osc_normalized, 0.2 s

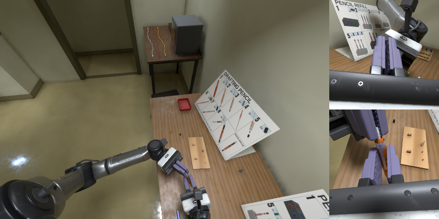R 378 66 134, 58 77 -26, 81 -52 26, 12. L 378 98 182, -2 -93 36, -100 -1 -7, 3. Base. Camera 216 51 751, 46 43 -78, 68 -74 0

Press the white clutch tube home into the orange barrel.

[0.000, 0.000, 0.000, 0.000, 0.000, 0.000, 1.00, -0.004, 0.006, 0.015, -0.010, 0.000, -0.001, 0.72, 0.000, 0.000, 0.000]
